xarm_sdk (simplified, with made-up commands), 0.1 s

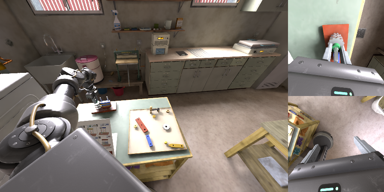R 449 -468 1202, 0 0 -100, 0 -100 0, 110. L 397 777 912, 0 0 -100, 86 51 0, 25. Base. Head 35 41. Camera 119 48 1544, 61 43 -66, 57 -82 0
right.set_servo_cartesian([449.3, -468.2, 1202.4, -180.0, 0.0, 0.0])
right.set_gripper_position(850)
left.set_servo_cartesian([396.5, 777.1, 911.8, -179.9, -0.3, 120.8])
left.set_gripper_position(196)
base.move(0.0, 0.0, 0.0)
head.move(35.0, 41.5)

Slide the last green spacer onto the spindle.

right.set_servo_cartesian([449.6, -468.3, 1202.4, -180.0, 0.0, 0.0])
left.set_servo_cartesian([396.6, 777.5, 903.4, -179.9, -0.3, 120.8])
left.set_gripper_position(273)
